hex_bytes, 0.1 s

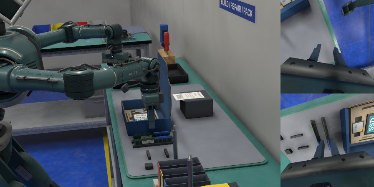R 3 610 1525, -1 100 0, -12 0 99, 20. L -137 566 1966, -2 100 1, -88 -2 48, 42. Base. Camera 684, -2 31 95, 100 6 0

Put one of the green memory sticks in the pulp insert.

7FF800880800800800D178008008008008008009EF800800800
